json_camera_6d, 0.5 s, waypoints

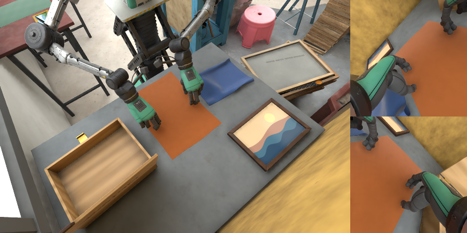R -99 19 793, 7 50 86, 72 58 -39, 45, tips 15 17 125, 24 77 126, 6 77 125, -10 40 66, -21 40 59. L 61 -85 841, 7 50 86, -44 -76 47, 46, tips 15 -16 124, 23 -77 126, 7 -77 125, -10 -40 66, -21 -40 59. Base. Camera 1537, -6 -49 -87
{"right": {"position": [-0.099, 0.019, 0.793], "rotation": [0.694, -0.645, 0.320, 0.717, 0.579, -0.388], "gripper": 0.045, "thumb": [0.015, 0.017, 0.125], "index": [0.024, 0.077, 0.126], "middle": [0.006, 0.077, 0.125], "ring": [-0.010, 0.040, 0.066], "little": [-0.021, 0.040, 0.059]}, "left": {"position": [0.061, -0.085, 0.841], "rotation": [-0.893, 0.416, -0.171, -0.444, -0.761, 0.473], "gripper": 0.046, "thumb": [0.015, -0.016, 0.124], "index": [0.023, -0.077, 0.126], "middle": [0.007, -0.077, 0.125], "ring": [-0.010, -0.040, 0.066], "little": [-0.021, -0.040, 0.059]}, "base": [0.000, 0.000, 0.000]}

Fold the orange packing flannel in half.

{"right": {"position": [-0.098, 0.023, 0.802], "rotation": [0.695, -0.642, 0.322, 0.716, 0.579, -0.391], "gripper": 0.041, "thumb": [0.016, 0.020, 0.124], "index": [0.024, 0.074, 0.125], "middle": [0.006, 0.074, 0.125], "ring": [-0.010, 0.040, 0.065], "little": [-0.021, 0.040, 0.059]}, "left": {"position": [0.062, -0.082, 0.850], "rotation": [-0.893, 0.414, -0.173, -0.444, -0.758, 0.478], "gripper": 0.041, "thumb": [0.015, -0.019, 0.124], "index": [0.023, -0.073, 0.125], "middle": [0.007, -0.074, 0.125], "ring": [-0.010, -0.041, 0.065], "little": [-0.021, -0.040, 0.059]}, "base": [0.000, 0.000, 0.000]}
